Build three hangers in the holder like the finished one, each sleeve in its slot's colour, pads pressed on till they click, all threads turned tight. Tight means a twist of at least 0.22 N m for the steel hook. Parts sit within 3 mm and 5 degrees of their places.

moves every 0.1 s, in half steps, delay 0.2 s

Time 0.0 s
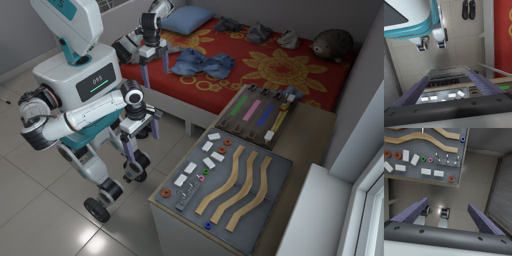C545 R451696411500600500447500415128e383647385 L456678501500600500553500585128e462624574

hold
R500496500 L500496500
R500484500e500484500 L500484500e500484500
R500468500e500466500 L500468500e500466500
R500456500e500456500 L500456500e500458500
R500448500e501454501 L500448500e499456499
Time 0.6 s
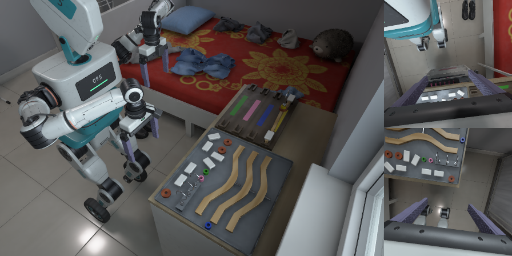C545 R451692411500600500447500415128e383643385 L456674501500600500553500585128e462620574

R500450500e501456501 L500450500e499456499
R500458500e500460500 L500460500e500458500
R500462500e500460500 L500462500e500460500
R500462500e500460500 L500462500e500462500
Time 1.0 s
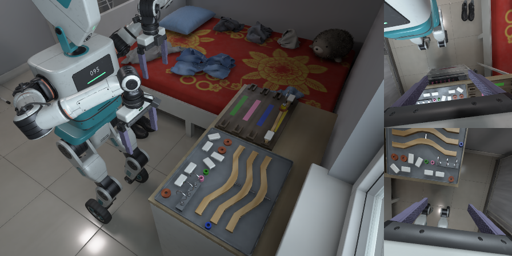C545 R451681411500600500447500415128e383633386 L456664501500600500553500585128e462610574

R500462500e500462500 L500462500e500462500
R500464500e500462500 L500464500e500462500
R500472500e500466497 L500470500e501464501
R500486500e499478496 L500484500e501476501
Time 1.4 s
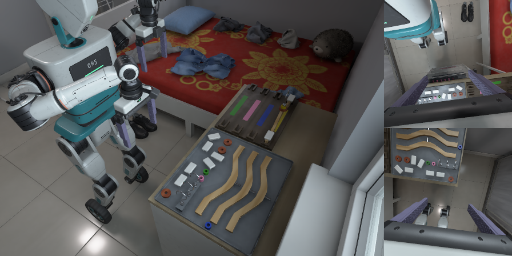C545 R451673411500600500447500415128e383627386 L456656501500600500553500585128e462604574

hold
hold
L500500500
hold
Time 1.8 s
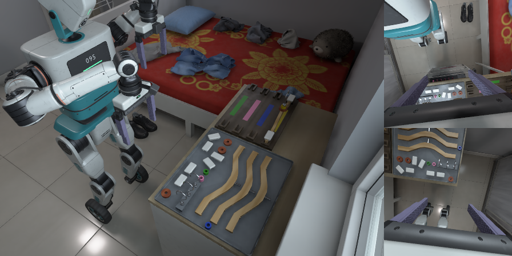C545 R451671411500600500447500415128e383622385 L456653501500600500553500585128e462599574

hold
B500500505
B500500518
B500500534
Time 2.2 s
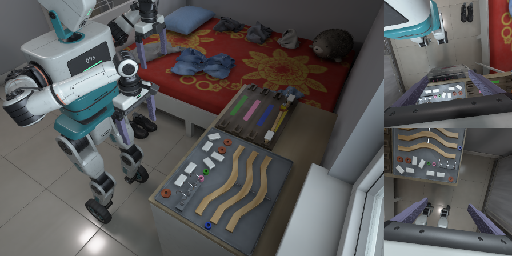C545 R452671411500600500447500415128e384622385 L456653501500600500553500585128e462599575

R501498504 B500500547
L500500503 B500500558
R501500501 L500500503 B500500565
B500500568
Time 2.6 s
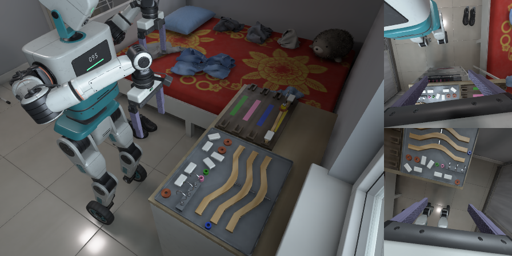C545 R462670422500600500457500410128e394622388 L455653512500600500543500590128e455599583

B500500567
B500500562
B500500553
B500500541
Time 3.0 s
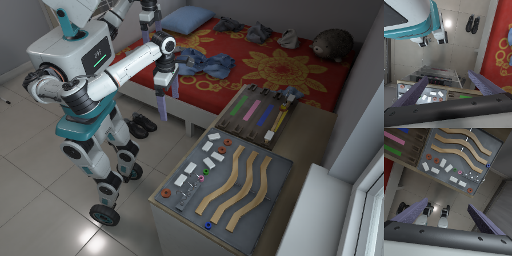C545 R478671447500600500479500402128e423622400 L451653533500600500521500598128e432599605

B500500527
R500500497 B500500511
R499500496 L502498496 B506500501
B517500499
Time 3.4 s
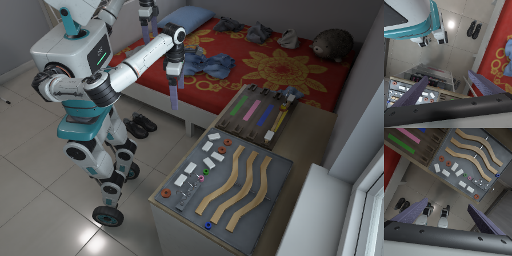C545 R483671458500600500488500401128e431622405 L448653541500600500512500599128e423599610

L504502499 B529500500
B541500501
B550500501
B557500501
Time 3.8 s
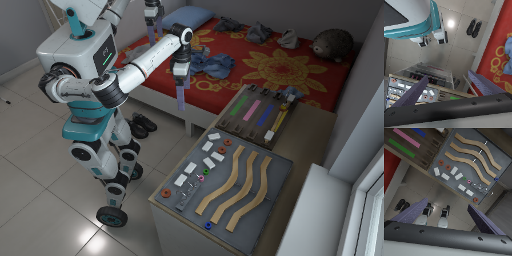C545 R491670456501600500487500401128e438622404 L457653539500600500512500599128e430599609

B560500500
B562500500
B560500501
B556500501
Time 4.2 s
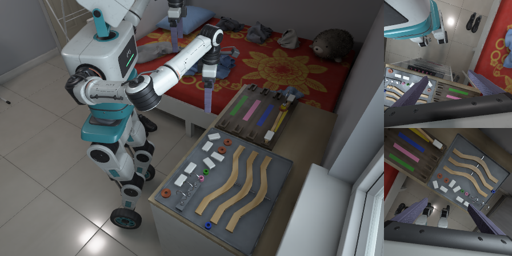C545 R521671452500600500488500401128e469622400 L486653536500600500512500599128e461599605

B550500500
B541500500
B530500501
B518500501
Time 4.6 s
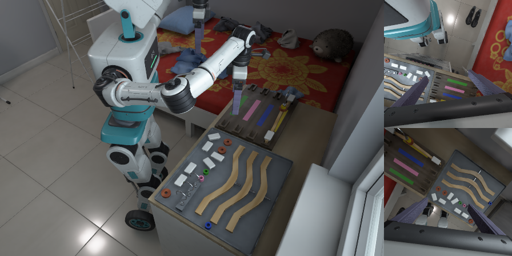C545 R544671450500600500488500401128e492622398 L509653533499600500512500599128e483599603

R496496501 B507500498
B500500487
B499500470
R499500496 L500500497 B500500457
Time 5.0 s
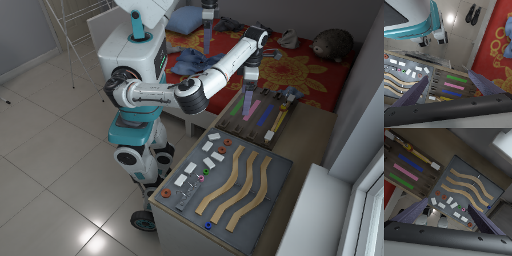C545 R547670448500600500486500401128e496622396 L514653532500600500514500599128e489599601

B500500454
B500500462
B500500478
hold
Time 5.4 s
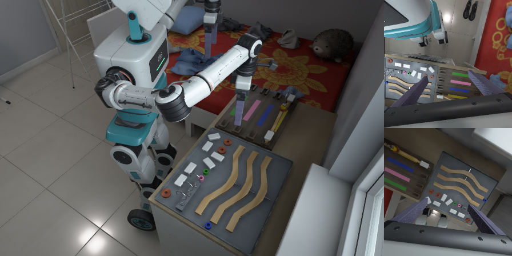C545 R540671432500600500474500404128e482622388 L518653520500600500526500597128e502599592

R503500503 L500500503
hold
R500500500
hold
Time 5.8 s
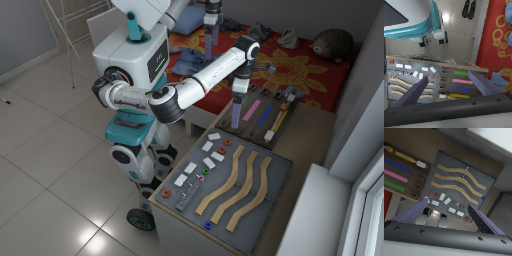C545 R539670432500600500473500404128e481622388 L518653519500600500527500596128e503599592

hold
R501502499 L501502499
R509518489500502497500 L509514486493504501500
R519538479497504494500 L519528471486508505500
R528558468497506491500 L531544454480512508500
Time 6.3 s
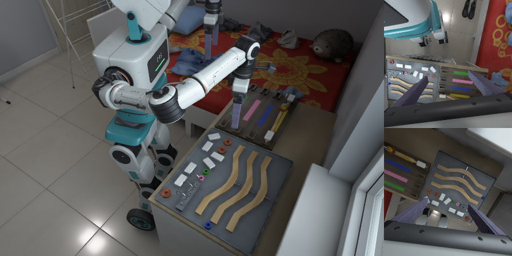C545 R540671431501600500473500404128e481623387 L518654519500600499528501596128e504600592

R536574460497508489500 L538556441473514509500
R539582454496510487500 L538560436469516511500
R541580453495510486500 L541558436470516512500
R541580453493508487500 L541558436470516512500e534544487
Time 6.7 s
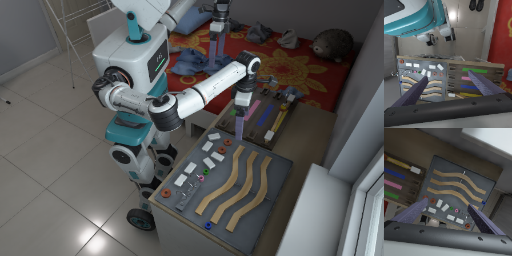C545 R546685423508600498467500405128e479630383 L525664508492598482536519591128e511609591

R539580454495508489460 L539558437470516512460
R541580453496510487460 L538558439471514514460
R541580453495510486460 L537558437471514516460
R541580453493510487500 L538556439471516516500
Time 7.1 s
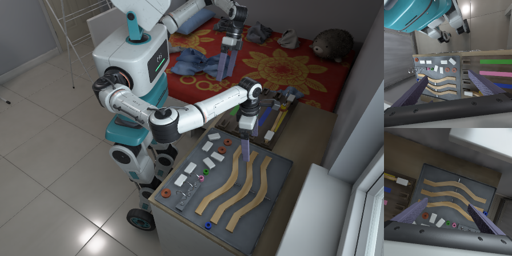C545 R555703413517598493461500408128e479639381 L534677494479590463544543579128e520620587

R541580453493508487500 L538556439473516515460
R539580454493508487460 L538556439474516516460
R538580453493510487460 L537554440474514519461e533568430
R539578454493508487460 L537554443476514518500e527576421
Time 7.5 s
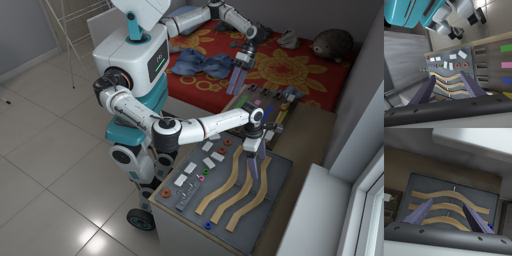C545 R564721402525596487454500411077e480648381 L542690480462577449545564562061e529635576

R536572457493508487477 L536550446477514516500e519592407
R529560464495508489500 L531542454481512515500e506584408
R525546474495506491500 L522534465487508512500e499564412
R513524485 L512518480493504507500e495532446
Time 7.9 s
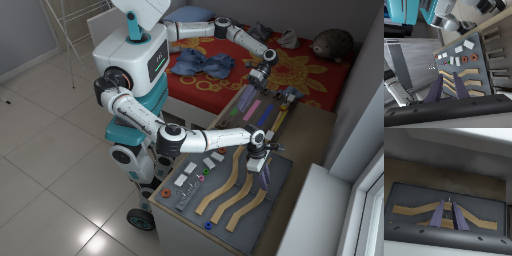C545 R573738392532593480448500414024e482656385 L550702468445560442541580544032e533654556

hold
R500498500
hold
hold
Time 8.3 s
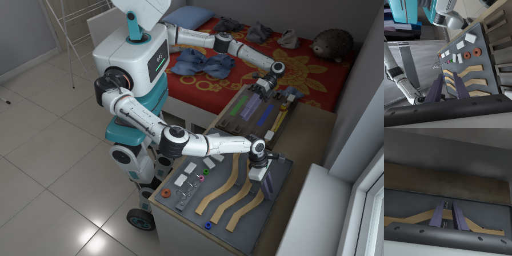C545 R575743390534591478447500415024e483658386 L552705464440554441538584538032e533658548

hold
R503514500
R507530502501500499500
R506532500
